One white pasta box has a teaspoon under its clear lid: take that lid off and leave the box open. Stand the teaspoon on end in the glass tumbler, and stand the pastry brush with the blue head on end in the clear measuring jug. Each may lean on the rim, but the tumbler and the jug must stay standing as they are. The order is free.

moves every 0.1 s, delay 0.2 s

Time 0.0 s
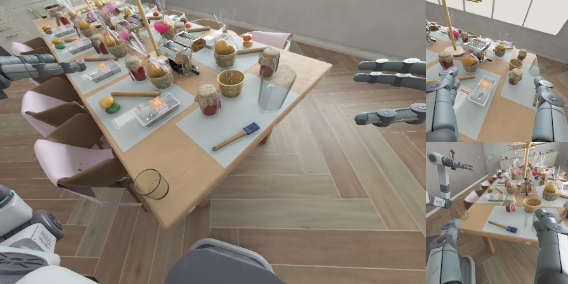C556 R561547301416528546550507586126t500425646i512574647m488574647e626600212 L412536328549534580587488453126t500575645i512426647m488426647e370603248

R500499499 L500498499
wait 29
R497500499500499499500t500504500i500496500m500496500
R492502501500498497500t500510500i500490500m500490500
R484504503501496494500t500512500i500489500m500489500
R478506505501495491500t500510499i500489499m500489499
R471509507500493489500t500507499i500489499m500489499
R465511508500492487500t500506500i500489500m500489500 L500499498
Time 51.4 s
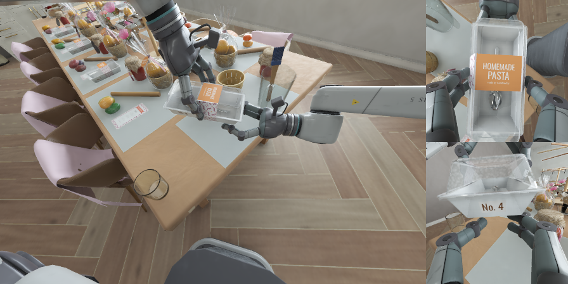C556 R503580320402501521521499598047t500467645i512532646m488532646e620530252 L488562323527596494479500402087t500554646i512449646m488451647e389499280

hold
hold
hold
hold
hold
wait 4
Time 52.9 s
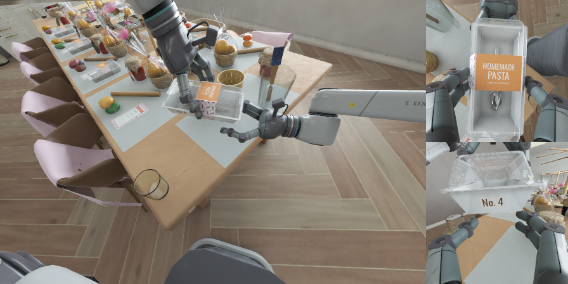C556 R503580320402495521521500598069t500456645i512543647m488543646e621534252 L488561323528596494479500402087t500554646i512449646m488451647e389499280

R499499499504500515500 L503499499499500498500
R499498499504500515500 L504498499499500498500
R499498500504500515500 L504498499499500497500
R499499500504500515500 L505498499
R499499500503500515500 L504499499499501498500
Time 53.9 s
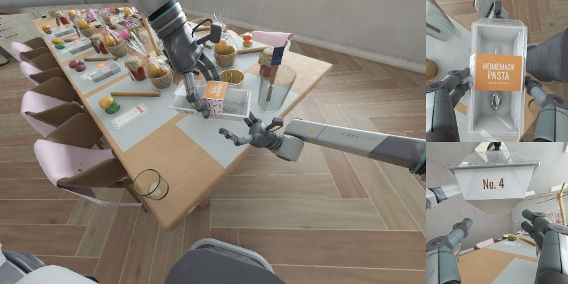C556 R503578321420443517522498598086t500448645i512551647m488551646e614568258 L493561323535593490478498402087t500554646i512449646m488451647e389501282

R500489499 L501502498500500499500
R500488498t500505500i500498500m500496500e498496503 L500503498
R500488499500500501500t500511500i500492500m500491500e499494503 L500503499
R500491499t500513500i500488500m500487500 L500502499
R500494499t500509500i500488500m500489500 L500501499
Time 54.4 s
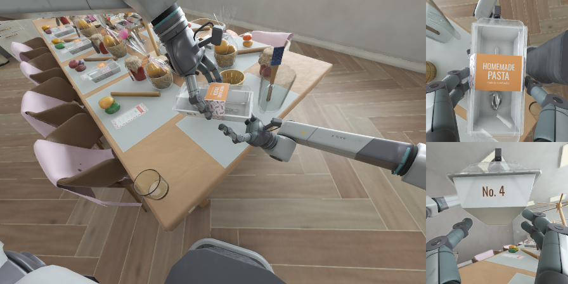C556 R503574321425436515522498598085t500449645i512551647m488550646e613570259 L493563323537592489478497403087t500554646i512449646m488451647e389502283

R500495499t500494500i500501500m500495500
Rt500497500i500499500m500499500 L501500498
Rt500505500i500494500m500495500
R500497498t500513499i500488499m500490499
Rt500514499i500487499m500488499
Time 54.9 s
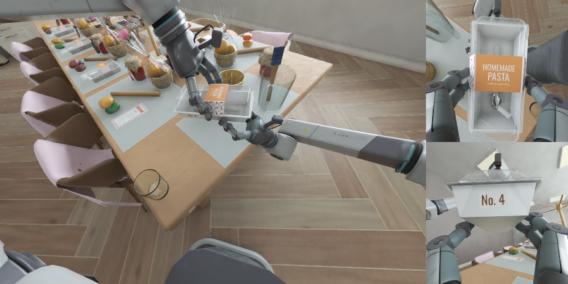C556 R502572321425436516522498598073t500453646i512546647m488540646e613568259 L494564323537592489478497403087t500554646i512449646m488451647e389502283

Rt500516498i500484498m500485498
R500498499
Ri500485499
hold
hold
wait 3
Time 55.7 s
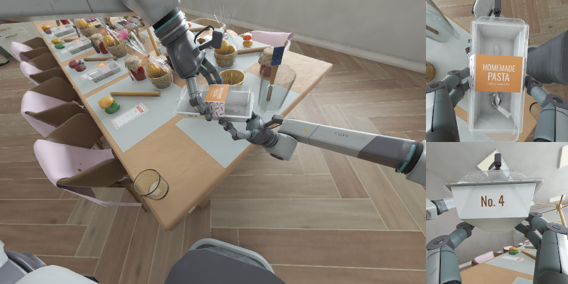C556 R503572321425436516522499598069t500455645i512544646m488538646e613568259 L494564323537592489478497403087t500554646i512449646m488451647e389502283

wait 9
Rt500517498i500484499m500485498
Rt500518498 Li500515501
hold
hold
hold
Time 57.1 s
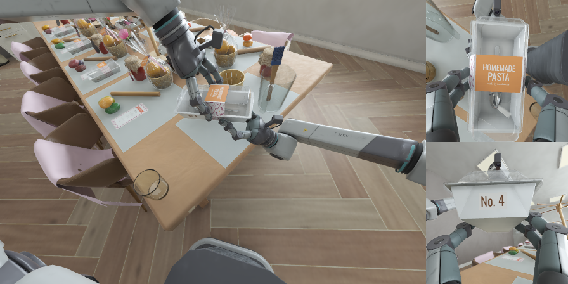C556 R503572321425436516522499598069t500455645i512544646m488538646e613568259 L494564323537592489478497403087t500554646i512449647m488451647e389502283

L500499499
hold
Rt500520497i500482498m500483497
hold
hold
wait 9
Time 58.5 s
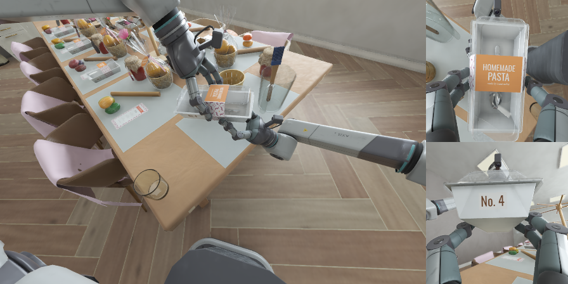C556 R502572321425436516522499598068t500456645i512544646m488538646e613568259 L493564323537592489478497403087t500554646i512449647m488451647e389502283

hold
hold
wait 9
L500498499t500480499i500516500
Lt500479499m500512500
L499496499
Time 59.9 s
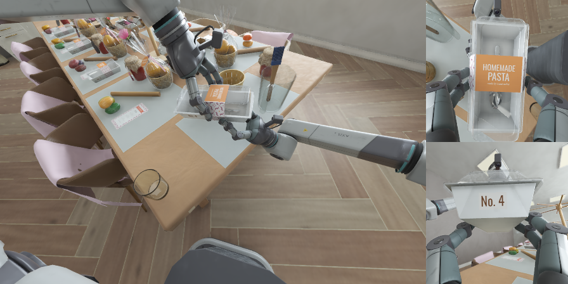C556 R502572321425436516522499598068t500456645i512544646m488538646e613568259 L493564323537592489478497403087t500554646i512449647m488451647e389502283

L499495500i500517500
L499494500
L499494500
L498494500
L498493500
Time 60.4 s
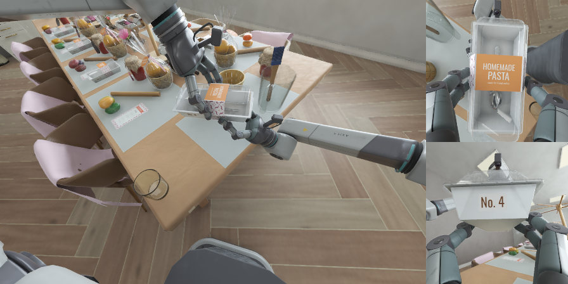C556 R502571321425435516522499598068t500456645i512544646m488538646e613568259 L493563323537592489478497403087t500554646i512449647m488451647e389502283

hold
L499494499
Rt500520497i500479498m500484498
hold
hold
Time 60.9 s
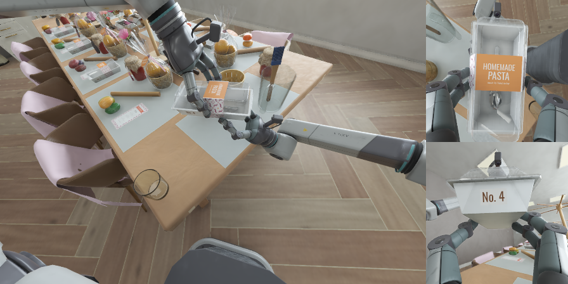C556 R502571321425435516522499598062t500458645i512542647m488533646e613568259 L493561323537592489478498403087t500554646i512449647m488451647e389502282

hold
hold
hold
hold
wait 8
Rt500514498i500487498m500490498
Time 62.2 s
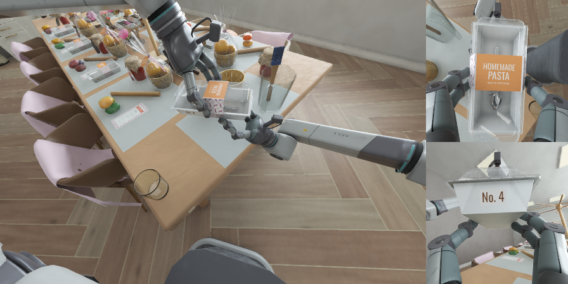C556 R502571321425436516522499598062t500458645i512542647m488533646e613568259 L493561323537592490478498403087t500554646i512449647m488451647e388502282

Rt500503500i500497500m500498500 Lt500480499i500515500
Rt500499500i500501500m500501500
Rt500499500i500501500m500502500 Lt500482499m500510499
Rt500498500i500501500m500502500
Rt500498500i500502500m500503500
Rt500493500i500506500m500510500
Rt500493500i500508500m500513500
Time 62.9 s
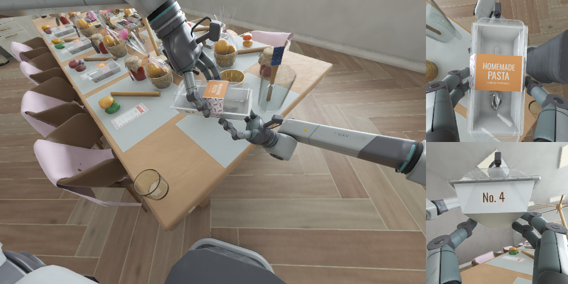C556 R502572321425436516522499598067t500456645i512545647m488535647e613568259 L493561323537592489478498403087t500554645i512449647m488451646e389502282

Rt500496500i500505500m500511500
Ri500500499
Rt500501500i500497499
hold
Ri500499500
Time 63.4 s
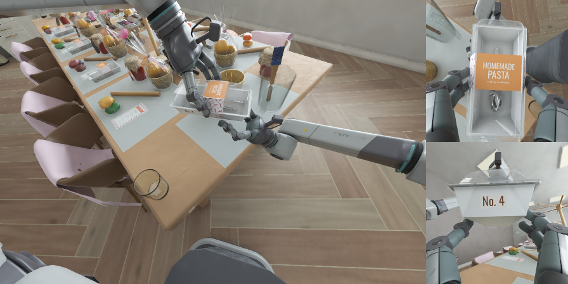C556 R503572321425436516522498598082t500450645i512550647m488548647e613568259 L493561323537592489478497403087t500554645i512449647m488451646e389502282

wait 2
L501499499
L502500499
L504503498
L506505497
L507506497
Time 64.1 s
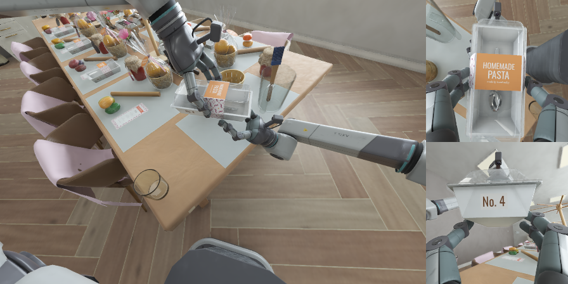C556 R502572321425436516522498598081t500450645i512548646m488548647e613568259 L493562323537592489478497403087t500554645i512449647m488451646e389502283

Rt500504500i500496500m500496500 L507505497
Rt500509500i500490500m500491500 L505503498
Rt500511500i500499500m500488500 L504502498
Rt500503500i500496500m500499500
Rt500508500i500490500m500497500
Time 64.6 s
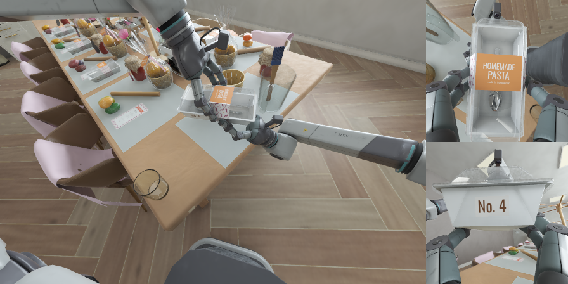C556 R503572321425436516522498598074t500453645i512548646m488542647e613568259 L496565322537592489478497403087t500554645i512449647m488451646e391501284

Rt500514499i500485500m500492499
hold
Rt500517498i500483499m500489499
Rt500517498i500483499
hold
Ri500483499
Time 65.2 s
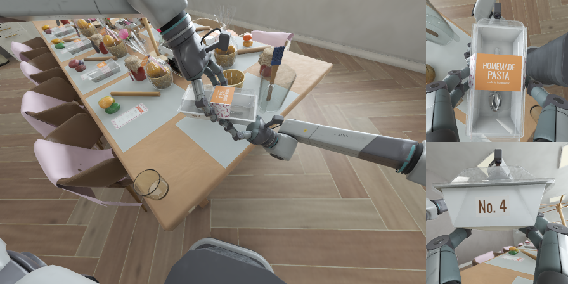C556 R503572321425436516522498598072t500455645i512547646m488541646e613568259 L496565322537592489478498403087t500554645i512449647m488451646e391501284

hold
hold
hold
hold
hold
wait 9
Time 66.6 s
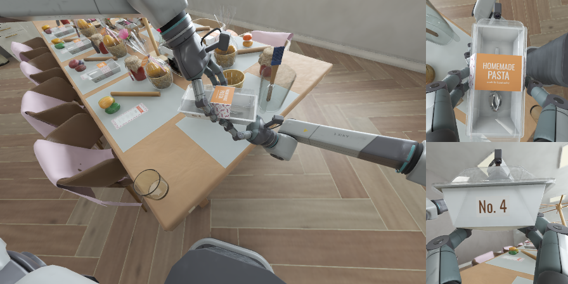C556 R503572321425436516522499598072t500455645i512547646m488541646e613568259 L496565322537592489478498403087t500554645i512449647m488451646e391501284

Rt500519498i500481499m500488499
Rt500521497i500479498m500486498
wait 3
Rt500522497
hold
hold
L500498499t500479499i500516500m500512500
L500497499
L500495499
L499493499
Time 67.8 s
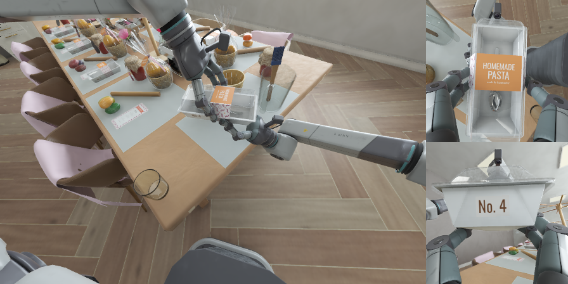C556 R503572321425435516522499598071t500455645i512546646m488540646e613568259 L496565322537592489478497403087t500554645i512449647m488451646e391501284

L499492499
L499492499
L499493499
L499495499
hold
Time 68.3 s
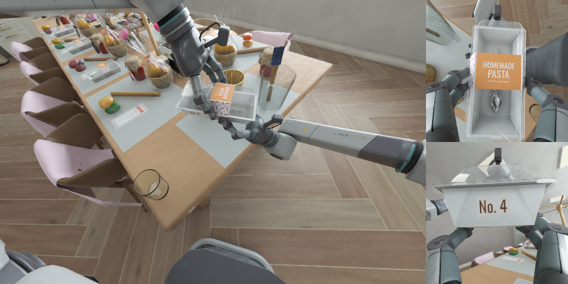C556 R502571321425435516522498598068t500457645i512545646m488539646e613568259 L496562322537592489478498403087t500554645i512449647m488451646e391501283

hold
hold
hold
hold
hold
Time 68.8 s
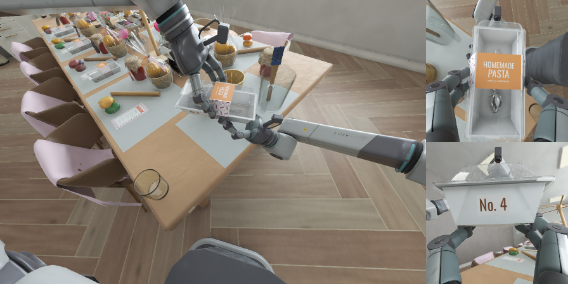C556 R502571321425435516522498598068t500457645i512545646m488539646e613568259 L496562322537592489478497403086t500554645i512449647m488451646e391501283

Rt500521496i500478497m500486498
hold
Rt500516497i500483498m500491499
Rt500505500i500494500m500497500
Rt500499500i500501500m500501500
Rt500499500i500502500m500502500
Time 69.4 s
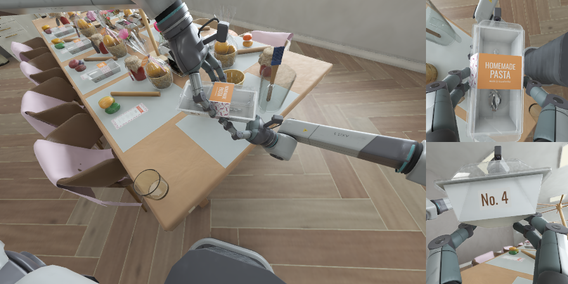C556 R502572321425436516522499598064t500459645i512544646m488536646e613568259 L496561322537592489478498403084t500552645i512450647m488452646e391501283

Rt500499500i500502500m500503500 L500499499
Rt500498500i500502500m500504500
Rt500495500i500505500m500509500
Rt500492500i500506500m500515501
Rt500494500i500504500m500514501
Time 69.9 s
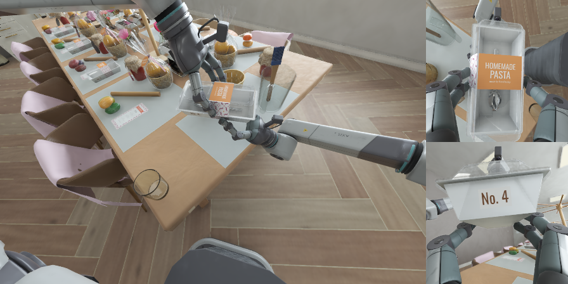C556 R502572321425436516522499598069t500456645i512547647m488538646e613568259 L496561322537592489478498403084t500552645i512450647m488452646e391501283

Rt500497500i500501500m500507500
Ri500498500m500499500
Ri500497500
Rm500498500
hold
hold
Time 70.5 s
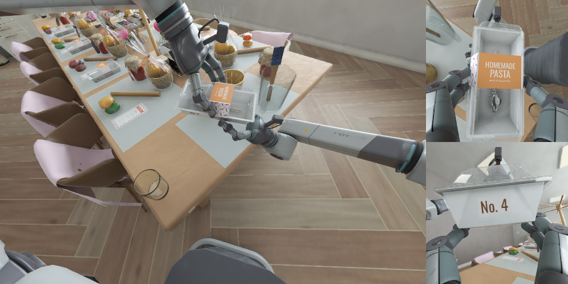C556 R503572321425436516522498598084t500449645i512550647m488550647e613568259 L496562322537592489478497403084t500552645i512450647m488452646e391501283

hold
R501498498 L499498499500500499500
R504496498501500501500 L498498499499500497500
R506494498501500502500 L498497499498500496500
R507493497501500503500 L497497500498500495500
R509493496501500504500 L497498500498500495500
R510492496501499504500 L496498500498500494500
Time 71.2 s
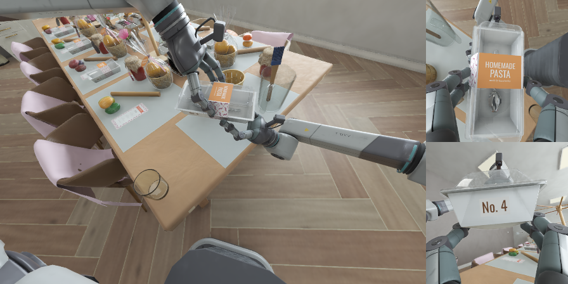C556 R504570320426434515522498598083t500449645i512550647m488550646e614568258 L495561322541591487478496403084t500552645i512450647m488452646e388503283

R510492497501499504500 L497497500498500494500
R509492497501500504500 L497497500498499494500
R509493497501500503500t500502500m500497500 L497498500498499495500
R508494497501500503500t500507500m500491500 L497498500499500496500
R506495497501500503500t500511500m500488500 L498498499500500497500
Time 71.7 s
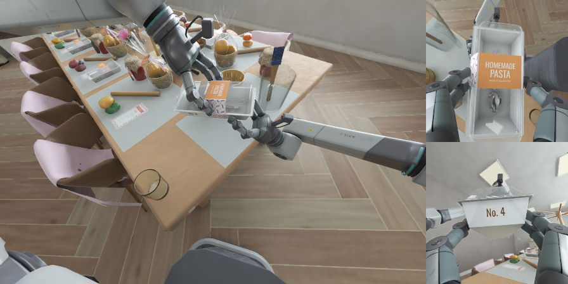C556 R509567319431429514521498598083t500449645i512550647m488550646e616569256 L494561323550585484478495403084t500552645i512450647m488452646e382509283

R503496498t500505500m500489500 L500498499
Rt500502500i500494500m500496500
Rt500509500i500488500m500492500
Rt500516499i500487500m500487499
hold
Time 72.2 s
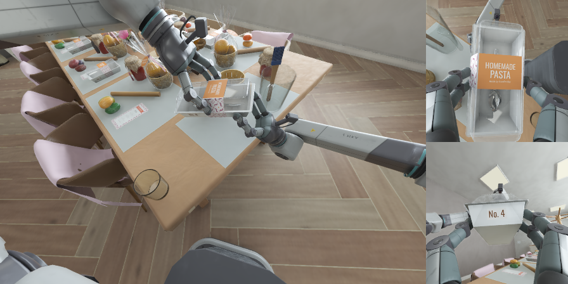C556 R511566319433427513521498598076t500453646i512548647m488544647e616569256 L493560323553583484478495403084t500552645i512450647m488452646e381510282

Rt500518498i500486500m500485499
Ri500485499
Rm500485498
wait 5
Rt500520497i500484499m500483498
Rt500521497
Ri500483499
hold
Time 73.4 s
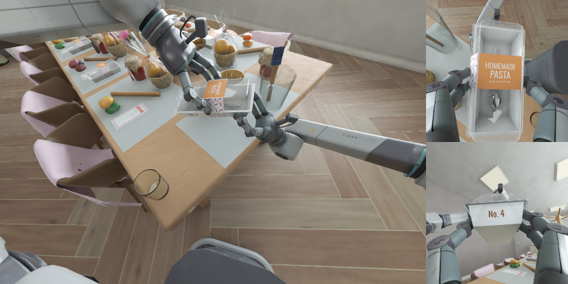C556 R511566319433427513521498598072t500455646i512547647m488543647e616569256 L493560323553583484478495403084t500552645i512450647m488452646e381510282

hold
Lt500491500i500507500m500505500
Lt500501500i500500501m500500501
Li500499500m500499500
Lt500501500i500498500m500499500
Lt500501500i500498500m500498500
Lt500502500i500497500m500497500
Lt500507500i500493500m500491500
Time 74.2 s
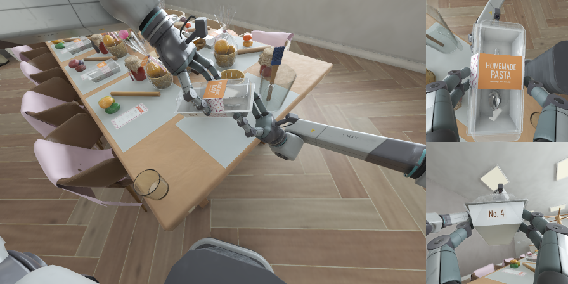C556 R511566319433427513521498598072t500455646i512547647m488543646e616569256 L493560323553583484478495403088t500554645i512448647m488450647e381510282

Lt500505500i500495500m500493500
hold
hold
Lt500499501
hold
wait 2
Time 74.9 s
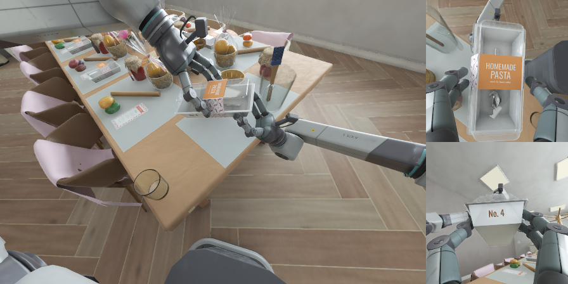C556 R511566319433427513521498598072t500455646i512547647m488543646e616569256 L493560323553583484478495403099t500559646i512442647m488443647e381510282

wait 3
L501499498500500501500
L504499497501500503500
L508498497502500506500
L511498496504500509500
L513498495505500510500
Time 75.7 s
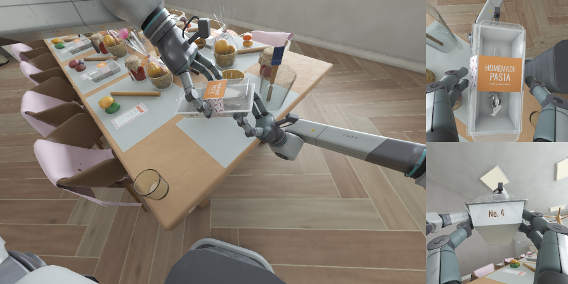C556 R511566319433427513521498598072t500455646i512547647m488543646e617569256 L495561323549586485478495403099t500559646i512442647m488442647e384508283

L514498494505500511500
L514498495505500511500
L514499495504500511500e529488509
L514498495504500510500e527495512
L511499496504500509500e522498511
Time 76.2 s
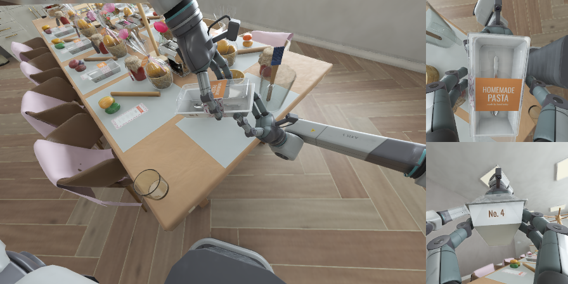C556 R511566319433427513521498598072t500455646i512547647m488543646e616569256 L501561321531595492478499402099t500559646i512442647m488442647e397497285

L508498497503500506500e518499509
R500498498 L504499497502500503500e511501507
hold
hold
hold
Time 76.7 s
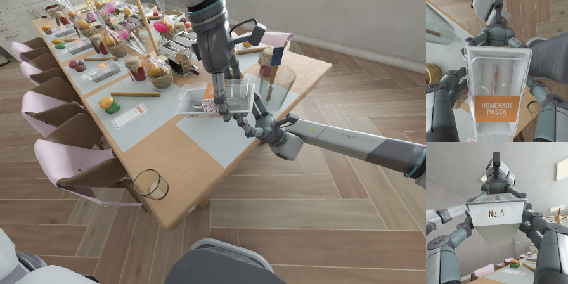C556 R511566319433427513521498598072t500455646i512547647m488543646e616569256 L505561320522598497478501402099t500559646i512442647m488442647e404496288

hold
L500498499
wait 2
Lt500495500i500504500m500505500
Lt500489500i500510500m500511500e503506506
Lt500489500i500511500m500511500
Lt500499500i500499500m500499500
L499498499500500500500t500495501i500501501m500501501
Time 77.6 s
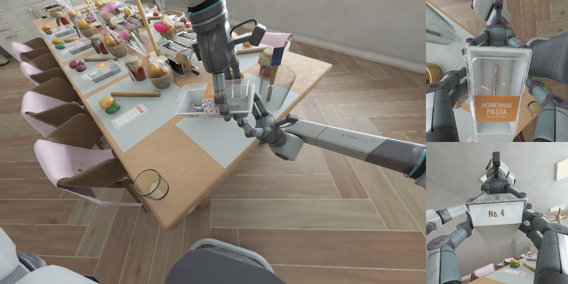C556 R511566319433427513521498598072t500455646i512547647m488543646e616569256 L505561320522597497478502402088t500554646i512448647m488449647e403497288

Lt500488501i500506501m500506501
Lt500487500i500508500m500509500
Lt500484499i500511500m500512500e503506507
Li500511500e502507507
L500498500m500511500
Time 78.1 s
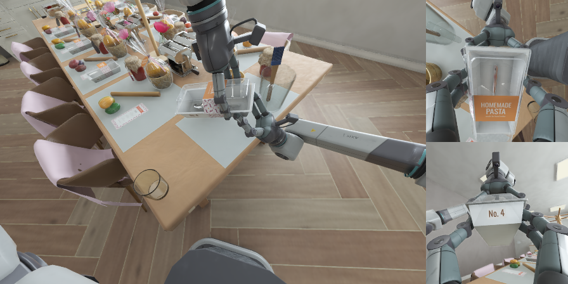C556 R511566319433427513521498598072t500455646i512547647m488543646e616569256 L505561320522598496478501402086t500552646i512449647m488450647e403498289

hold
Li500510500
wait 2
L500497500
hold
L500496499
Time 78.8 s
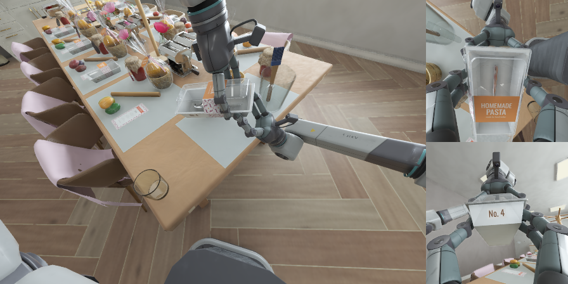C556 R511566319433427513521498598072t500455646i512547647m488543647e616569256 L505561320522598496478501402085t500553646i512450647m488451647e403499289

L499495499
L498494500
L498493500
L498493499t500483499i500511499m500511499
L499495499
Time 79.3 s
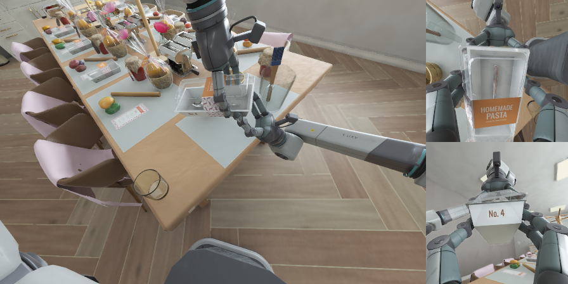C556 R511566319433427513521498598070t500457645i512546647m488542646e616569256 L504560320522598496478501402081t500550646i512452647m488452647e403499289

L499496499
Rt500520496i500482498m500481497
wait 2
Lt500486499i500508500m500508500
Lt500487499i500506500m500507500
Lt500489500i500505500m500506500
Lt500490500m500505500
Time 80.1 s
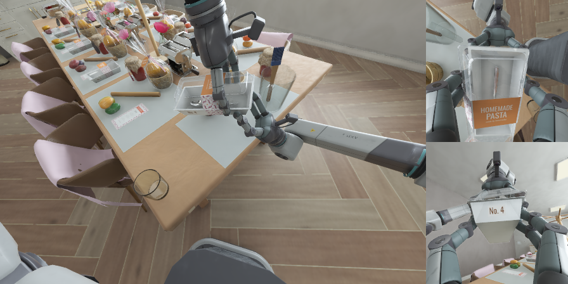C556 R511565319433427513521498598066t500459645i512544647m488540647e616569256 L504559320522597496478501402079t500549646i512453647m488454647e403498289

Lt500491500i500504500
Lm500505500
Rt500518497 Lt500491500
Rt500515498i500486499m500484498 L500499499
Rt500514498i500487498m500486498 L500500499
Rt500512499i500488499m500487499
Ri500489499m500488499
Rt500511499
Ri500490499m500489499
